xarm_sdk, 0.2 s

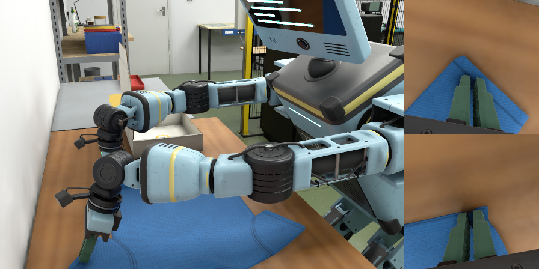R 701 -156 15, 8 -1 -100, 0 -100 1, 7. L 772 152 19, 38 1 -93, 0 -100 -1, 6. Base. Camera 721 897 561, -26 -90 -35, -96 27 0
right.set_servo_cartesian([700.6, -155.8, 15.0, 179.7, -4.8, -0.1])
right.set_gripper_position(52)
left.set_servo_cartesian([772.3, 152.3, 19.4, -179.6, -22.0, -0.2])
left.set_gripper_position(45)
base.move(0.0, 0.0, 0.0)

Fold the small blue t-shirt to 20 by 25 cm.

right.set_servo_cartesian([700.5, -152.8, 13.0, 179.8, -4.8, -0.2])
right.set_gripper_position(13)
left.set_servo_cartesian([772.1, 152.7, 18.4, -179.6, -22.1, -0.2])
left.set_gripper_position(6)
